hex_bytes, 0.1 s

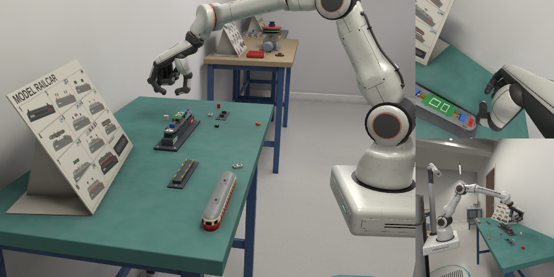R -124 380 1494, 1 100 0, -97 1 24, 14, tips 24 41 154, 24 92 156, 9 61 102, -14 57 91, -30 56 82. Base. Camera 485, 0 34 94, 100 0 0

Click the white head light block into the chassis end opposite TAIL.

73E87888D8027FB818E618008008008017EE8028008008188008028168047F9818800800800
